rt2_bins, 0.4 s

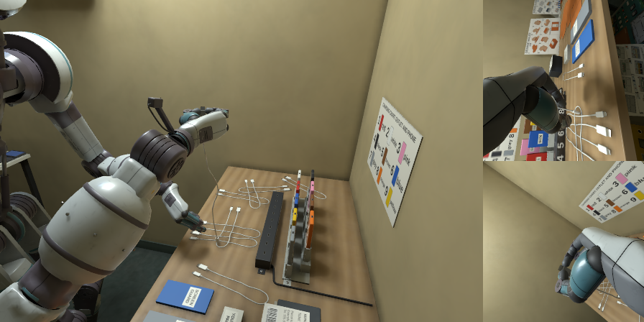R 582 -50 505, -16 99 0, 99 16 -1, 2, tips 26 41 134, 27 72 135, 9 56 78. L 553 2 81, 70 10 -71, -26 96 -13, 10, tips 22 -37 153, 24 -79 155, 8 -54 93. Base. Camera 611 -797 718, 9 89 -44, 100 -10 2

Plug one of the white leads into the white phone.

0 128 128 128 128 128 128 254 128 128 128 128 128 128 128 128 128 154 120 92 141 113 141 234 128 128 128 128 128 128 128 128 128 128 128 128
